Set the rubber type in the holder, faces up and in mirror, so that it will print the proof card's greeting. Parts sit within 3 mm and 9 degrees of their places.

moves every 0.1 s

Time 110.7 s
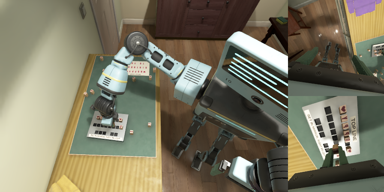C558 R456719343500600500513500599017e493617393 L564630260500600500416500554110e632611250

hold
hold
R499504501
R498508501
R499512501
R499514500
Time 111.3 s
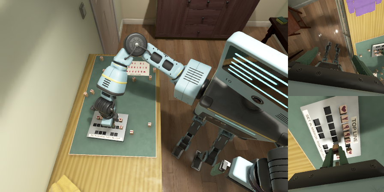C558 R456722344500600500512500599017e491618392 L564630260500600500416500554110e632611250

R500515500
R500514500
R500512500
R500509500
hold
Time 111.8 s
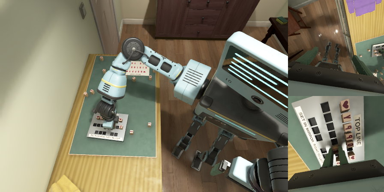C558 R456729344500600501512499599017e489621390 L564630260500600500416500554110e632611250

hold
hold
R500500500499500500514
hold
hold
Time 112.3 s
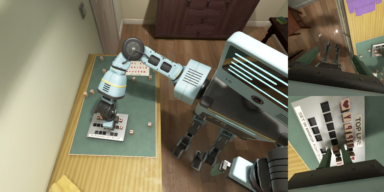C558 R456729344500600500512500599031e489622391 L564630260500600500416500554110e632611250

hold
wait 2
R500495500
R500490500
R500485502501498500500
R500482505501495500500
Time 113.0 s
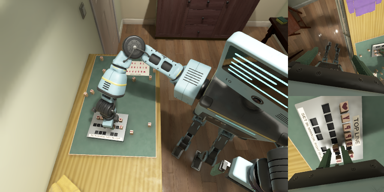C558 R456726344500600500512500599031e490620392 L564630260500600500416500554110e632611250

R501484515500487500500
R502489527500477500500
R503495539500466501500
R503499548500457501500
R503500551500454500500
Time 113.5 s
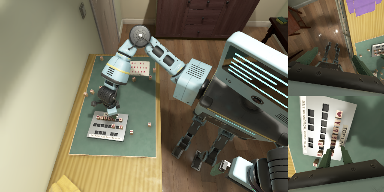C558 R457720361500600500461500592031e498619409 L564630260500600500416500554110e632611250

R504500550501454500500
R504500549501455501500
R503500549501456501500
R503501548501456500500
R503501548501456500500
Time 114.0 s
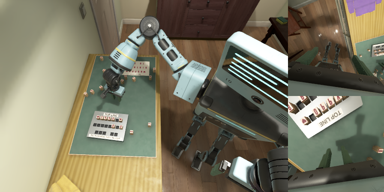C558 R459720385500600500408500539031e510620426 L564630260500600500416500554110e632611250

R503500548501457500500
R503500548500457500500
R504501548500456500500
R503503548501456501500
R503506547501456501500
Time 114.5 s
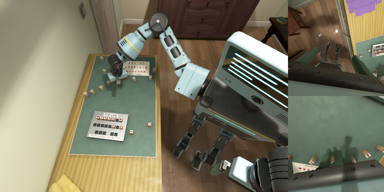C558 R461720414500600500412500452031e523625438 L564630260500600500416500554110e632611250

R503508543501460500500
R502508534501469500500
R502507523500479500500
R501504512500488500500
R500502504
